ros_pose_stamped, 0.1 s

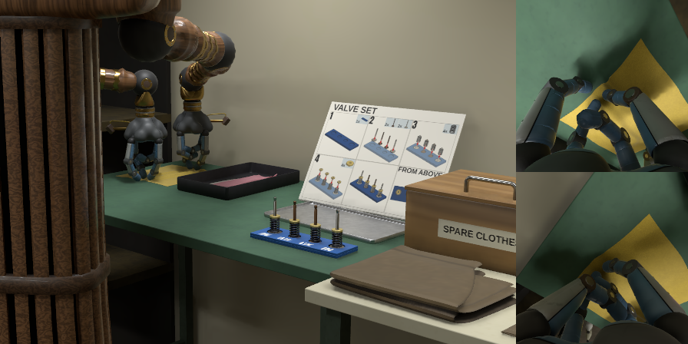R 899 -182 860, 0 -1 -100, -82 57 0, 0, tips 0 35 114, 15 0 179, 0 -7 139, -15 0 179. L 731 -68 859, 0 -1 -100, 57 82 -1, 11, tips 0 15 179, 38 0 179, 1 -15 179, 26 0 114. Base. Camera -1744 -708 1377, 97 11 -20, 12 -99 0
right_pose: {position: {x: 0.8994, y: -0.1822, z: 0.8600}, orientation: {x: 0.466, y: -0.885, z: 0.003, w: 0.002}}
right_gripper: {position: 0.0000}
right_thumb: {thumb_x: 0.0000, thumb_y: 0.0347, thumb_z: 0.1145}
right_index: {index_x: 0.0149, index_y: 0.0000, index_z: 0.1791}
right_middle: {middle_x: -0.0004, middle_y: -0.0073, middle_z: 0.1386}
right_ring: {ring_x: -0.0149, ring_y: 0.0000, ring_z: 0.1793}
left_pose: {position: {x: 0.7312, y: -0.0679, z: 0.8590}, orientation: {x: -0.298, y: -0.954, z: 0.004, w: 0.001}}
left_gripper: {position: 0.0105}
left_thumb: {thumb_x: 0.0000, thumb_y: 0.0146, thumb_z: 0.1787}
left_index: {index_x: 0.0375, index_y: 0.0000, index_z: 0.1787}
left_middle: {middle_x: 0.0005, middle_y: -0.0155, middle_z: 0.1792}
left_ring: {ring_x: 0.0259, ring_y: -0.0001, ring_z: 0.1136}
base: {forward: 0.0000, left: 0.0000, turn_left: 0.000}

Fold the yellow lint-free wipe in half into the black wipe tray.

right_pose: {position: {x: 0.8976, y: -0.1842, z: 0.8643}, orientation: {x: 0.466, y: -0.885, z: 0.003, w: 0.002}}
right_thumb: {thumb_x: 0.0000, thumb_y: 0.0337, thumb_z: 0.1205}
right_index: {index_x: 0.0147, index_y: 0.0000, index_z: 0.1791}
right_middle: {middle_x: -0.0003, middle_y: -0.0130, middle_z: 0.1296}
right_ring: {ring_x: -0.0146, ring_y: 0.0000, ring_z: 0.1793}
left_pose: {position: {x: 0.7306, y: -0.0687, z: 0.8619}, orientation: {x: -0.298, y: -0.954, z: 0.003, w: 0.000}}
left_gripper: {position: 0.0099}
left_thumb: {thumb_x: 0.0000, thumb_y: 0.0145, thumb_z: 0.1787}
left_index: {index_x: 0.0370, index_y: 0.0002, index_z: 0.1786}
left_middle: {middle_x: 0.0004, middle_y: -0.0145, middle_z: 0.1788}
left_ring: {ring_x: 0.0256, ring_y: -0.0001, ring_z: 0.1137}
base: {forward: 0.0001, left: 0.0001, turn_left: 0.000}
